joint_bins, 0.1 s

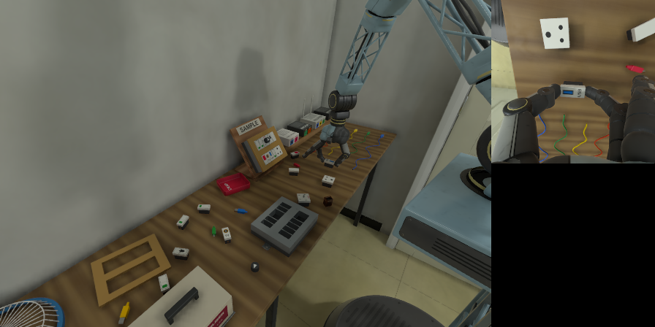R joints 16 41 -4 119 9 20 -43, 585 -182 867, 0 0 -100, 96 27 0, 40, tips 0 -34 176, 30 111 168, 0 30 177, -30 107 171. Torso joints 573. Camera 87 687 1431, 67 -52 -53, -62 -79 -2

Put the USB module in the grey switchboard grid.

129 122 134 132 115 131 118 42 128 128 128 128 130 127 128 129 128 128 128 128 128
